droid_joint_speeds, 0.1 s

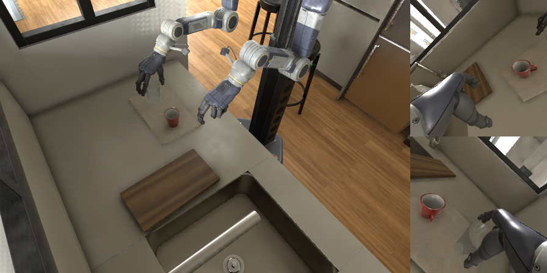R joints -27 22 19 78 0 -51 -9, 601 -68 1039, 19 6 -98, 95 25 20, 96, tips 15 -9 124, 24 103 125, 6 103 125, -10 41 66, -21 39 59. L joints 20 15 -14 104 7 -77 -4, 521 240 1107, 9 0 -100, -100 0 -9, 83, tips 16 2 125, 24 -96 126, 6 -96 126, -10 -40 66, -22 -39 59. Torso joints 816. Camera 911 728 1795, -36 -49 -79, -82 57 2

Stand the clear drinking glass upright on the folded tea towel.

[0.03, 0.06, -0.02, 0.41, 0.00, -0.47, -0.01, 0.00, 0.000, 0.000, 0.000, 0.000, 0.000, 0.000, 0.000, 0.000, 0.000, 0.000, 0.000, 0.000, 0.000, 0.000, 0.000, 0.00, 0.00, 0.00, 0.00, 0.00, 0.00, 0.00, 0.13, 0.000, 0.000, 0.000, 0.000, 0.000, 0.000, 0.000, 0.000, 0.000, 0.000, 0.000, 0.000, 0.000, 0.000, 0.000, 0.000]
